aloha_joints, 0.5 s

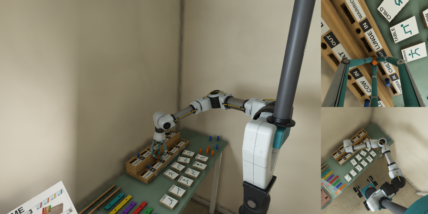R joints 87 22 -107 87 83 -70 -63, 645 -60 59, 7 -1 -100, -64 77 -5, 11, tips 0 -13 199, 11 6 199, -9 5 199. Torso joints 391. Base. Camera -147 762 847, 64 -68 -35, -73 -68 0
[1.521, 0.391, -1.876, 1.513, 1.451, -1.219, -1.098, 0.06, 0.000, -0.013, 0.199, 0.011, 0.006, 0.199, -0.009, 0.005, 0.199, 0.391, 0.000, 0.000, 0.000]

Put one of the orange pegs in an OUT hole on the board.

[1.499, 0.380, -1.880, 1.488, 1.442, -1.208, -1.107, 0.00, 0.000, -0.003, 0.196, -0.003, -0.003, 0.192, 0.001, -0.001, 0.195, 0.391, 0.000, 0.000, 0.000]
